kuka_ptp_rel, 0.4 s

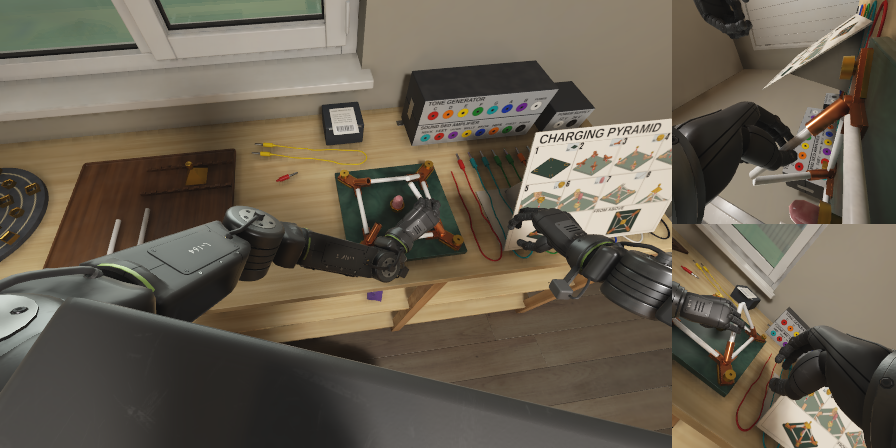R joints 33 84 -67 123 8 -19 67, 453 -279 193, 31 14 -94, 86 39 34, 20, tips 12 23 104, 20 56 105, 6 55 105, -8 34 56, -18 33 50. L joints 46 2 -107 59 -68 -58 95, 551 -119 92, 92 -7 -39, -22 72 -66, 9, tips 12 -28 105, 20 -50 105, 6 -50 105, -8 -34 55, -18 -32 50. Torso joints 821. Base. Head 12 60. Camera 118 12 695, 49 11 -87, 21 -98 0

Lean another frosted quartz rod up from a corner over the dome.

R: GRIP(20.1)
L: GRIP(0.0)
L: SET_thumb({thumb_x 0.9, thumb_y -7.4, thumb_z -2.9})
L: SET_index({index_x -0.7, index_y 3.2, index_z -0.6})
L: SET_middle({middle_x -1.0, middle_y 3.0, middle_z -1.3})
L: SET_ring({ring_x 0.0, ring_y 0.1, ring_z -2.5})
L: SET_little({little_x -0.4, little_y 0.1, little_z -1.6})
